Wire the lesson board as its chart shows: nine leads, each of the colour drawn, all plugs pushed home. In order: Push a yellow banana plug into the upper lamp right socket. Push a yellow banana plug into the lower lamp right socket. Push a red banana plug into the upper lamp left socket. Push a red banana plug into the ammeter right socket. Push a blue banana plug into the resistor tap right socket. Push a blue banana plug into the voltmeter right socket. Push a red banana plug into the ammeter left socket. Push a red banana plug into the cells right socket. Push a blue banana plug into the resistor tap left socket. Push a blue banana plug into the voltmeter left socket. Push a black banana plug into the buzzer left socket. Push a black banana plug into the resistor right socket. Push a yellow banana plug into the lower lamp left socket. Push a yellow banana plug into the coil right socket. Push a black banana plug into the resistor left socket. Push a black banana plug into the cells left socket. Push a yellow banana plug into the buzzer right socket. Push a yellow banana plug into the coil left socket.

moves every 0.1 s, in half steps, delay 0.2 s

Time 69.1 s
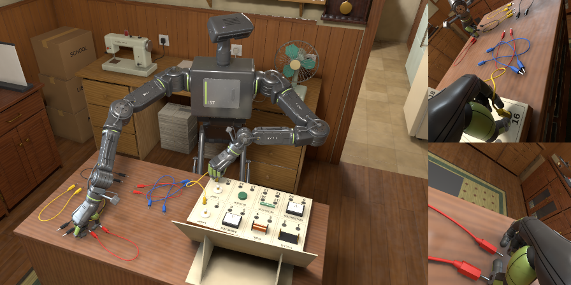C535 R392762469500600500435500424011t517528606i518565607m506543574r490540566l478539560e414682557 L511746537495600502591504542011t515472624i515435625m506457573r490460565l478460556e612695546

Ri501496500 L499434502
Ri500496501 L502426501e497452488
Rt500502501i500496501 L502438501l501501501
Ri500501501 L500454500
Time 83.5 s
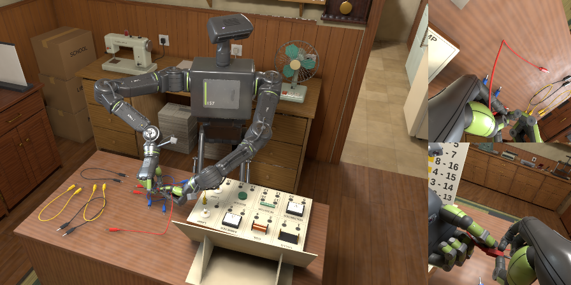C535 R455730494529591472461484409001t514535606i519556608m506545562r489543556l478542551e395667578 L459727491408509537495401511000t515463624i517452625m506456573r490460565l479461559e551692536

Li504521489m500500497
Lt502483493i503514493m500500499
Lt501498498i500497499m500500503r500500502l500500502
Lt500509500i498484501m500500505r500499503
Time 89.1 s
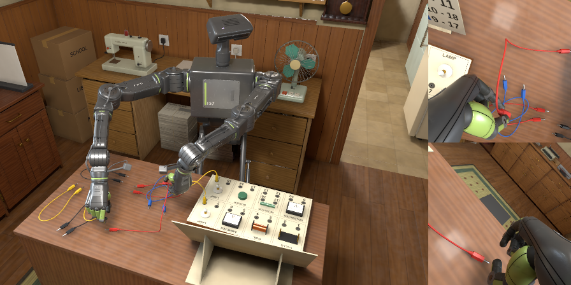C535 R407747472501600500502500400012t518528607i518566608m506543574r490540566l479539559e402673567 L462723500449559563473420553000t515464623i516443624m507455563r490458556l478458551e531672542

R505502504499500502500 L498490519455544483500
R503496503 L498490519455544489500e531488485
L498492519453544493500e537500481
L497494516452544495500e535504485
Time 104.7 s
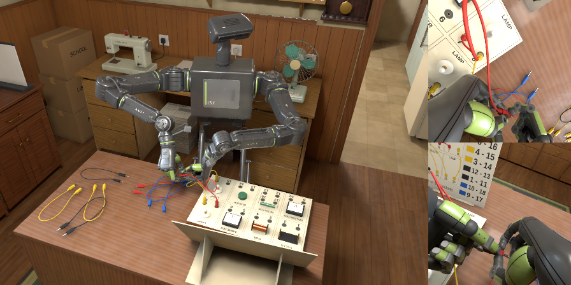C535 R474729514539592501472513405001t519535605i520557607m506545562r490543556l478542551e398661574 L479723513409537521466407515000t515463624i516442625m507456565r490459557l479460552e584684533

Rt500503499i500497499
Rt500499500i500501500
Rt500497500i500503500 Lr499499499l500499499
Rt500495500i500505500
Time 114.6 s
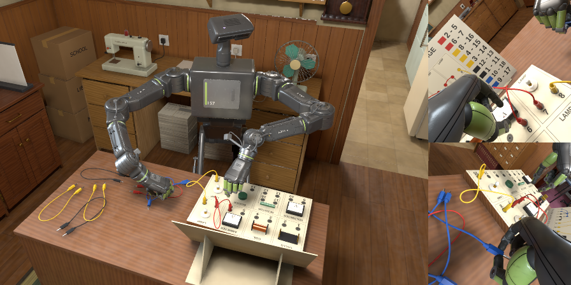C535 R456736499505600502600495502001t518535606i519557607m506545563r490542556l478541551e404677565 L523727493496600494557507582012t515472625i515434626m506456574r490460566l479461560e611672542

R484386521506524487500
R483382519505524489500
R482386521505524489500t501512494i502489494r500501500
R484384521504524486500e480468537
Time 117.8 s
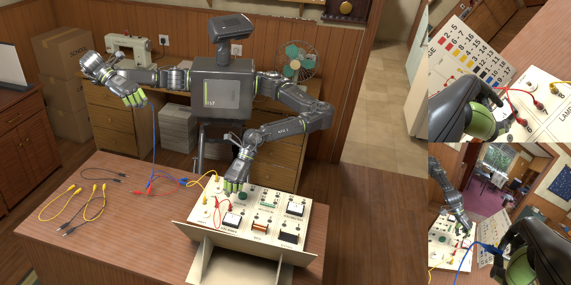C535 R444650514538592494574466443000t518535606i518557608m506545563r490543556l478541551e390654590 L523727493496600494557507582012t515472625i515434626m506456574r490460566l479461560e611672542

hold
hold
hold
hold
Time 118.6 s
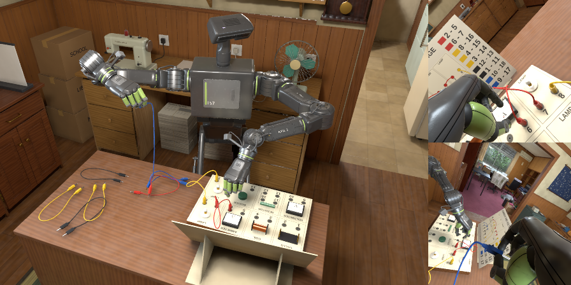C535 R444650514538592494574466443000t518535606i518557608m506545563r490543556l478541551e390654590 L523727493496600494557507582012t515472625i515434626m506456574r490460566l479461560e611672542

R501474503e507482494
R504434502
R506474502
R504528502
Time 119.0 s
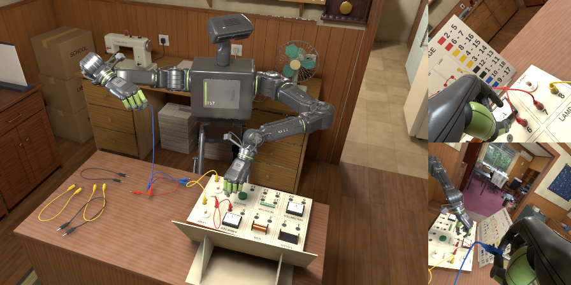C535 R444647514538592494574466443000t518535606i518557608m506545563r490543556l478541551e392651589 L523727493496600494557507582012t515472625i515434626m506456574r490460566l479461560e611672542

R499498502
R501442503
R505460504
R505510504
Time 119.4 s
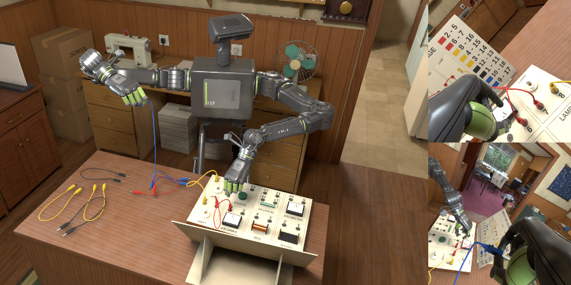C535 R444645514538592494574466443000t518535606i518557608m506545563r490543556l478541551e392650588 L523727493496600494557507582012t515472625i515434626m506456574r490460566l479461560e611672542

R501522503
L499498502
hold
R504498502
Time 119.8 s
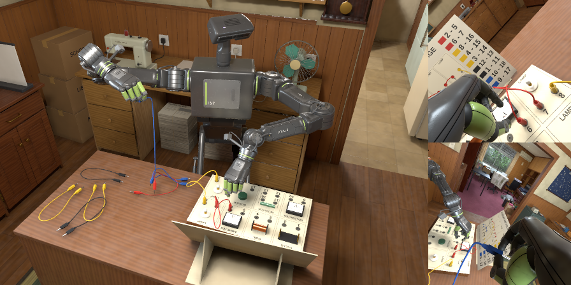C535 R444645514538592494575466443000t518535606i518557608m506545563r490543556l478541551e392651588 L523727493496600494557507582012t515472625i515434626m506456574r490460566l479461560e611672542

hold
hold
hold
hold
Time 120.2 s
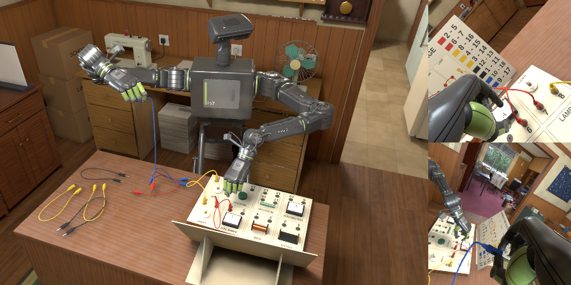C535 R444645514538592494574466443000t518535606i518557608m506545563r490543556l478541551e392651588 L523727493496600494557507582012t515472625i515434626m506456574r490460566l479461560e611672542

hold
hold
hold
hold
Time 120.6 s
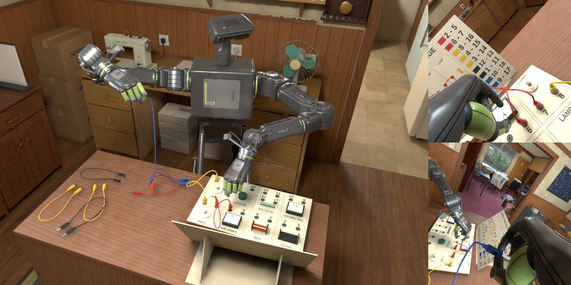C535 R444645514538592494574466443000t518535606i518557608m506545563r490543556l478541551e392651588 L523727493496600494557507582012t515472625i515434626m506456574r490460566l479461560e611672542

hold
hold
hold
hold
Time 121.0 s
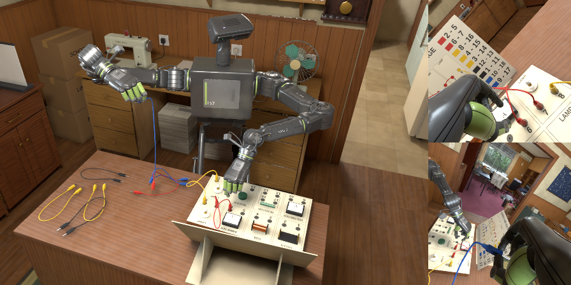C535 R444645514538592494574466443000t518535606i518557608m506545563r490543556l478541551e392651588 L523727493496600494557507582012t515472625i515434626m506456574r490460566l479461560e611672542

hold
hold
hold
R506518507
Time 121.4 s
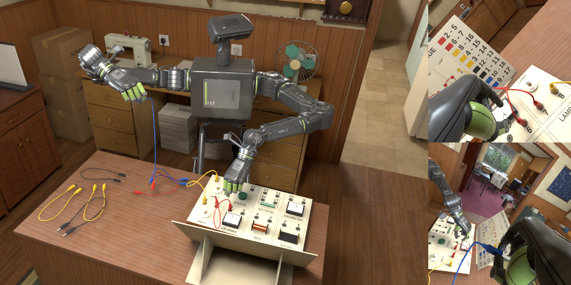C535 R444645514538592494574466443000t518535606i518557608m506545563r490543556l478541551e392651588 L523727493496600494557507582012t515472625i515434626m506456574r490460566l479461560e611672542

R509538510t501510496i503487491e488514519
R508546512
R507544514
R508548512
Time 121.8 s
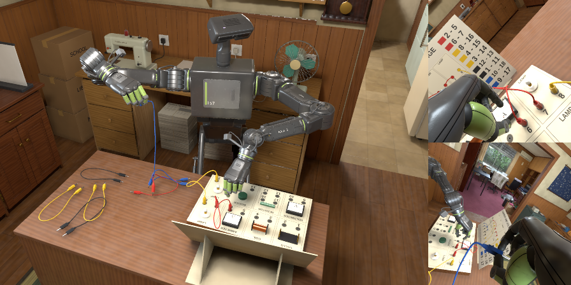C535 R445651515538592494575466443001t518535606i518557608m506545563r490543556l478541551e389654592 L523727493496600494557507582012t515472625i515434626m506456574r490460566l479461560e611672542

R509546510
R509544510
R508540512
R505524509
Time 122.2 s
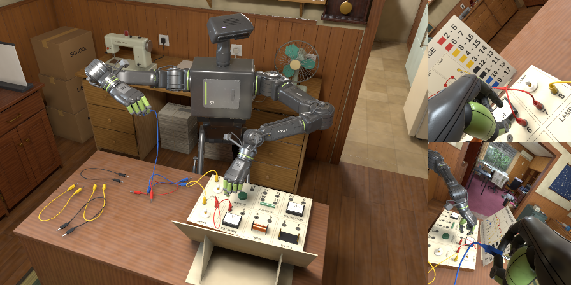C535 R446661517538592494574466443001t518535607i519556608m506545563r490543556l478541551e387659596 L523727493496600494557507582012t515472625i515434626m506456574r490460566l479461560e611672542

hold
hold
R504496502
hold
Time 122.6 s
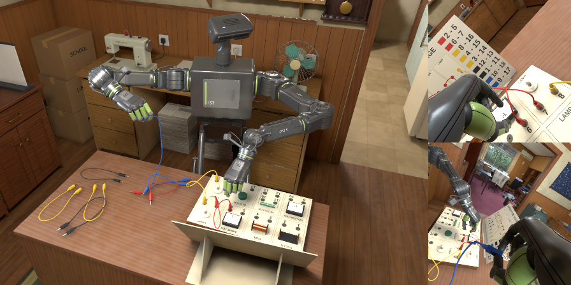C535 R447666518538592494574466443001t518535607i519556608m506545563r490543556l478541551e386661597 L523727493496600494557507582012t515472625i515434626m506456574r490460566l479461560e611672542

hold
hold
R521492518
R540488533
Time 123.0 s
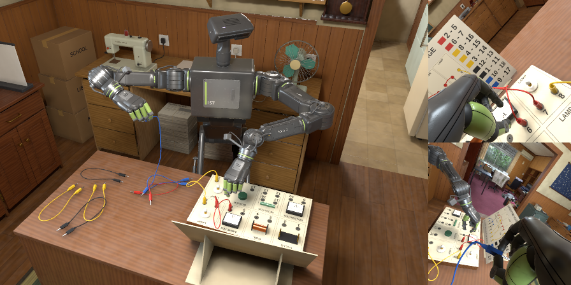C535 R447666518538592494574466443001t518535607i519556608m506545563r490543556l478541551e386661597 L523727493496600494557507582012t515472625i515434626m506456574r490460566l479461560e611672542

R549484539
R550482539
R549472537
R544458534e505476498
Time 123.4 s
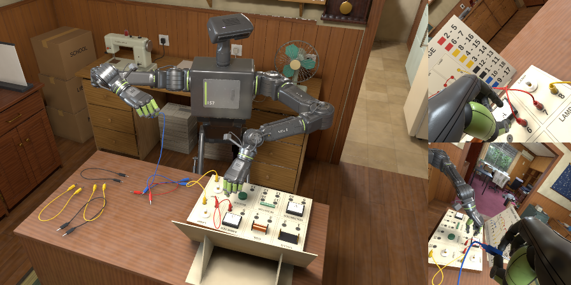C535 R455664525538592494575466443001t518535607i519556608m506545563r490543556l478541551e386660599 L523727493496600494557507582012t515472625i515434626m506456574r490460566l479461560e611672542

R536442527
R527430518
R517434512
R510446507
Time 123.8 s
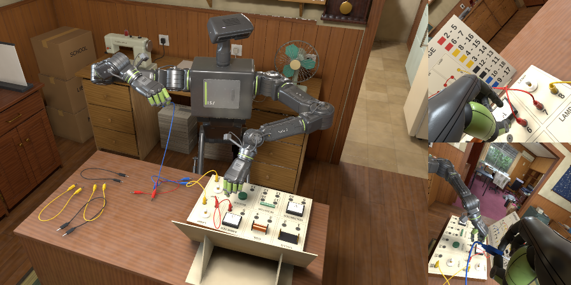C535 R463654531538592494575466443001t518535607i519556608m506545563r490543556l478541551e387655598 L523727493496600494557507582012t515472625i515434626m506456574r490460566l479461560e611672542

R505468504
R503488503
hold
hold
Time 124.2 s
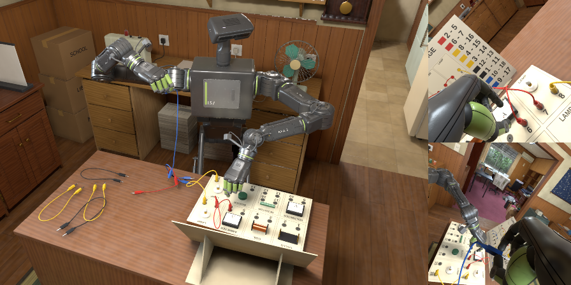C535 R465645532538592494574466443001t518535607i519556608m506545563r490543556l478541551e389652595 L523727493496600494557507582012t515472625i515434626m506456574r490460566l479461560e611672542

R501468503
R501440503
R503434503e518464484
R506444502e516468487
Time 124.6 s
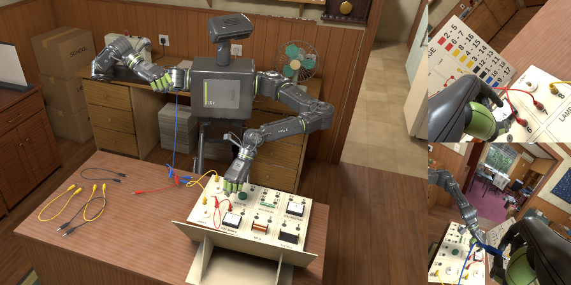C535 R464640532538592494574466443001t518535607i519556608m506545563r490543556l478541551e390649593 L523727493496600494557507582012t515472625i515434626m506456574r490460566l479461560e611672542

R503466503e510480491
R501488503
hold
hold
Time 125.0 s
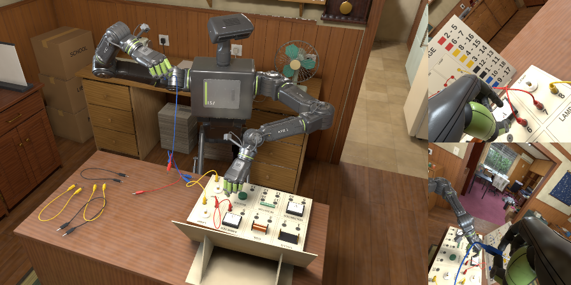C535 R465631532538592494575466443001t518535607i519556608m506545563r490543556l478541551e393644592 L523727493496600494557507582012t515472625i515434626m506456574r490460566l479461560e611672542

hold
hold
hold
hold
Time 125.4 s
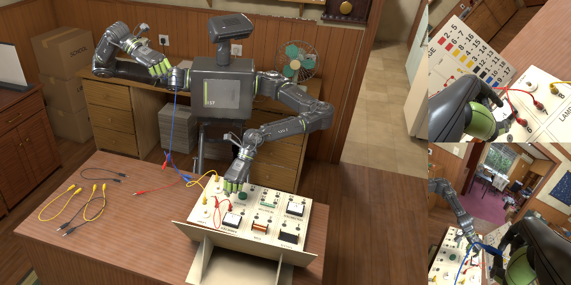C535 R464631532538592494575466443001t518535607i519556608m506545563r490543556l478541551e393644592 L523727493496600494557507582012t515472625i515434626m506456574r490460566l479461560e611672542

hold
hold
hold
hold
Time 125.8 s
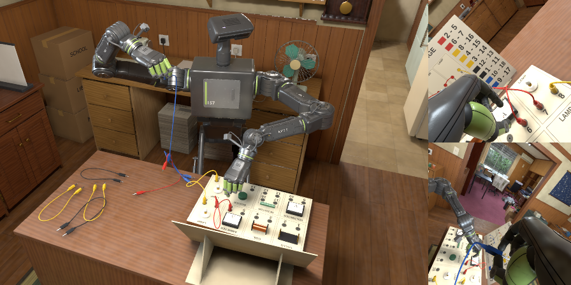C535 R465631532538592494575466443001t518535607i519556608m506545563r490543556l478541551e393644592 L523727493496600494557507582012t515472625i515434626m506456574r490460566l479461560e611672542

hold
hold
Rt500511494
hold
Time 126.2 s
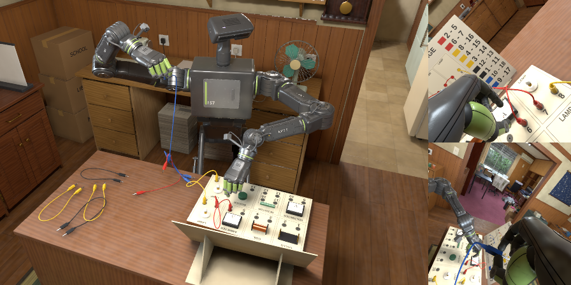C535 R464631532538592494575466443001t518535607i519556608m506545563r490543556l478541551e393644592 L523727493496600494557507582012t515472625i515434626m506456574r490460566l479461560e611672542

hold
R506520501
R511548500
R512506498
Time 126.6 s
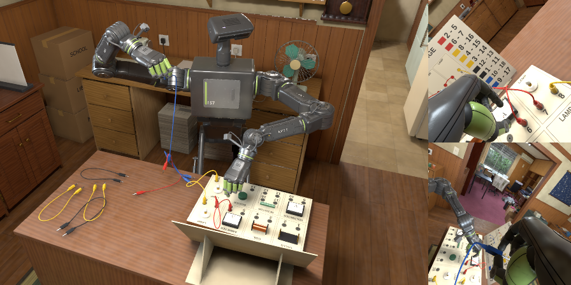C535 R465632532538592494574466443001t518535607i519556608m506545563r490543556l478541551e392645592 L523727493496600494557507582012t515472625i515434626m506456574r490460566l479461560e611672542

R512428498
R516458498e517472486
R518558499e485524513
R512544498e491518507
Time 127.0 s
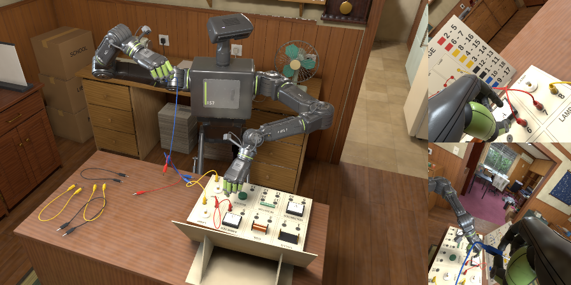C535 R467628531538592494574465443001t518535607i519556608m506545563r490543556l478541551e394642590 L523727493496600494557507582012t515472625i515434626m506456574r490460566l479461560e611672542

R507448499
R508440501
R510508502
R504538502
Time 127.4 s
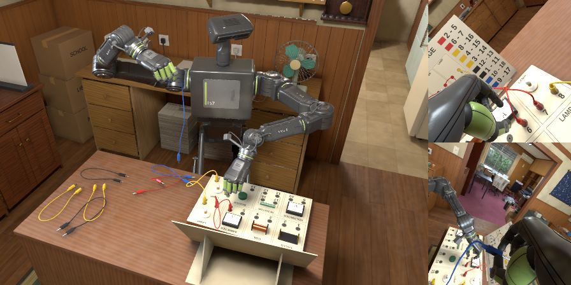C535 R469629530538592494574465443001t518535606i519556608m506545563r490543556l478541551e395641589 L523727493496600494557507582012t515472625i515434626m506456574r490460566l479461560e611672542

R499520502
hold
hold
R503498503
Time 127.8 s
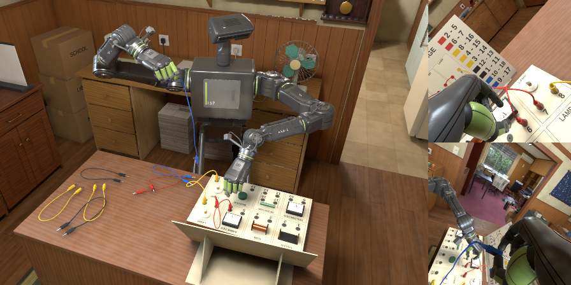C535 R469634530538592494574466443001t518535606i519556608m506545563r490543556l478541551e394644590 L523727493496600494557507582012t515472625i515434626m506456574r490460566l479461560e611672542

hold
hold
hold
hold
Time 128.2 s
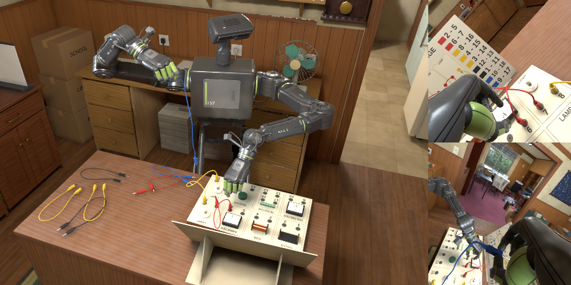C535 R470634530538592494575466443001t518535606i519556608m506545563r490543556l478541551e394644590 L523727493496600494557507582012t515472625i515434626m506456574r490460566l479461560e611672542

hold
hold
hold
hold
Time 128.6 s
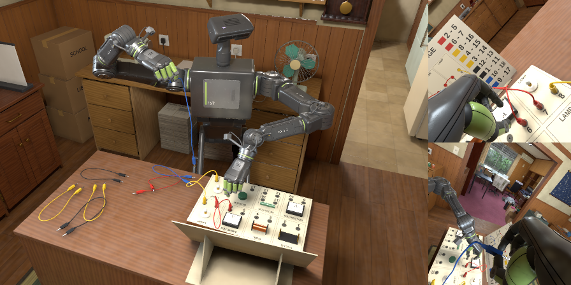C535 R469634530538592494575466443001t518535606i519556608m506545563r490543556l478541551e394644590 L523727493496600494557507582012t515472625i515434626m506456574r490460566l479461560e611672542

hold
hold
hold
hold
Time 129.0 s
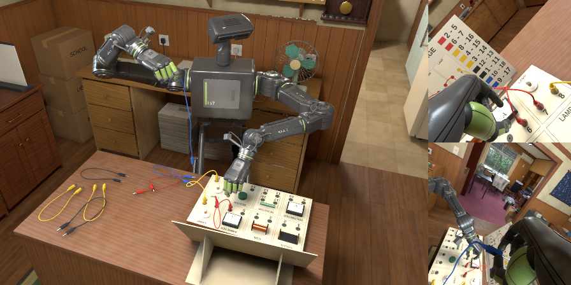C535 R469634530538592494575466443001t518535606i519556608m506545563r490543556l478541551e394644590 L523727493496600494557507582012t515472625i515434626m506456574r490460566l479461560e611672542

hold
hold
hold
hold
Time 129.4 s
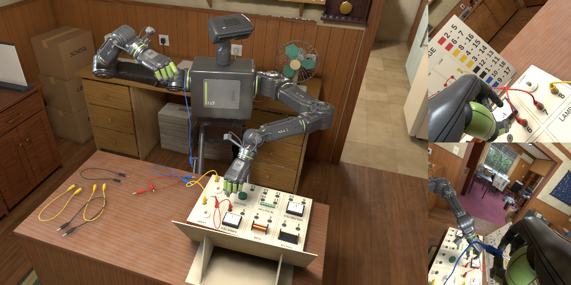C535 R469634530538592494575466443001t518535606i519556608m506545563r490543556l478541551e394644590 L523727493496600494557507582012t515472625i515434626m506456574r490460566l479461560e611672542

hold
hold
hold
hold
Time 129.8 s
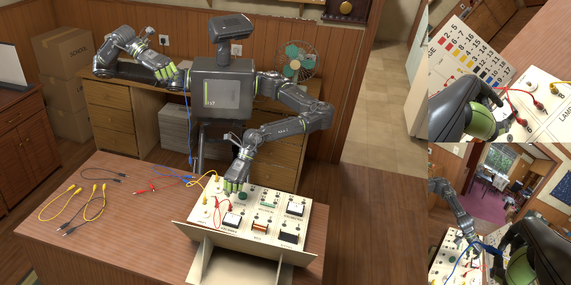C535 R469634530538592494575466443001t518535606i519556608m506545563r490543556l478541551e394644590 L523727493496600494557507582012t515472625i515434626m506456574r490460566l479461560e611672542

hold
hold
hold
hold
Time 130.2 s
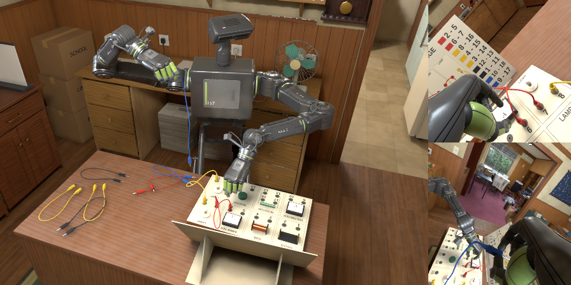C535 R469634530538592494575466443001t518535606i519556608m506545563r490543556l478541551e394644590 L523727493496600494557507582012t515472625i515434626m506456574r490460566l479461560e611672542

hold
hold
hold
hold
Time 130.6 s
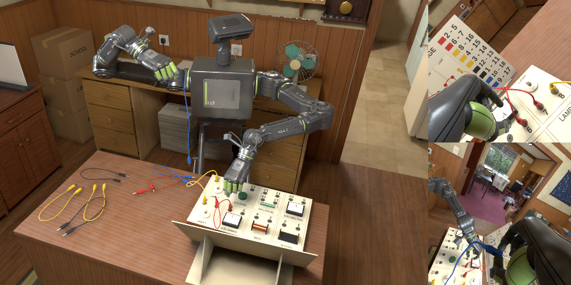C535 R469634530538592494575466443001t518535606i519556608m506545563r490543556l478541551e394644590 L523727493496600494557507582012t515472625i515434626m506456574r490460566l479461560e611672542

hold
hold
hold
hold
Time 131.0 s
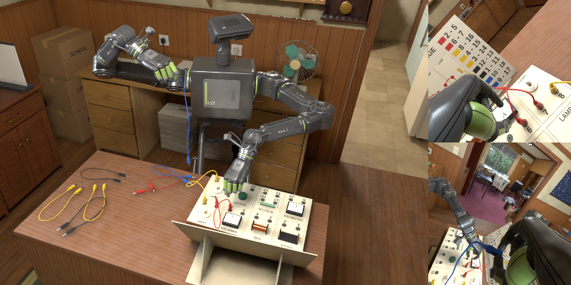C535 R469634530538592494575466443001t518535606i519556608m506545563r490543556l478541551e394644590 L523727493496600494557507582012t515472625i515434626m506456574r490460566l479461560e611672542

hold
hold
hold
R498500499502504501500 L504496502508488497500
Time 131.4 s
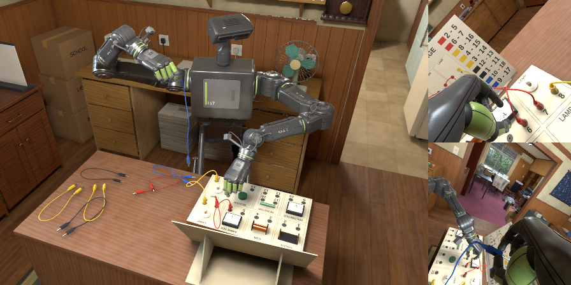C535 R469634530538592494575466443001t518535606i519556608m506545563r490543556l478541551e394644590 L523727493496600494557507582012t515472625i515434626m506456574r490460566l479461560e611672542

R491502496503508499500 L507494503518476495500
R483504493503514497500 L508490501527466492500
R477508488505520498500 L511490500536456492500
R470512485505526498500 L513490501541450492500
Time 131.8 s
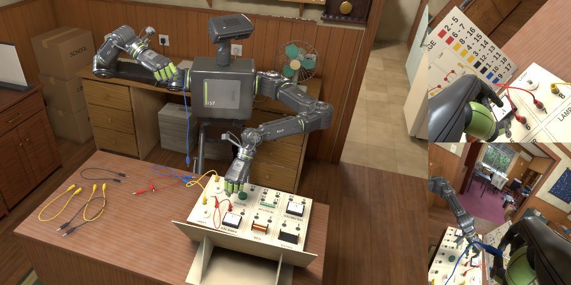C535 R468634529538592494572466439001t518535606i519556608m506545563r490543556l478541551e393645591 L525727494499600503547497588012t515472625i515434626m506456574r490460566l479461560e607670540

R465516480506530496500 L516490503543448492500
R458520475509536495500 L518490504543448497500
R455526474511542496500e489508526 L518492504543450501500
R452532470511546496500e488508528 L520494504543450508500
